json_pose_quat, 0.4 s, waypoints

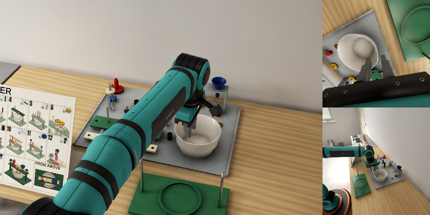R 643 -66 1012, 14 0 -99, -98 11 -13, 24. Base. Camera -219 -282 1801, 74 26 -62, 33 -94 0
{"arm": {"position": [0.643, -0.066, 1.012], "rotation": [0.051, -0.666, 0.743, -0.045], "gripper": 0.024}, "base": [0.000, 0.000, 0.000]}

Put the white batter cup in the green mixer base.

{"arm": {"position": [0.647, -0.079, 0.963], "rotation": [0.056, -0.739, 0.670, -0.052]}}
